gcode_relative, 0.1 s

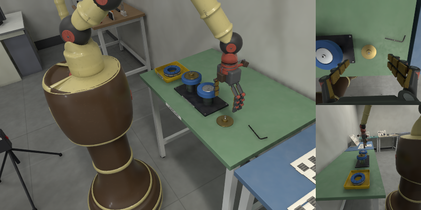R 612 -256 119, 0 1 -100, 28 -96 -1, 123. Base. Camera 220 -1014 782, 9 78 -62, 97 -20 -11

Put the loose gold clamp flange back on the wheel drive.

G91 G1 X0.2 Y-0.4 Z-12.3
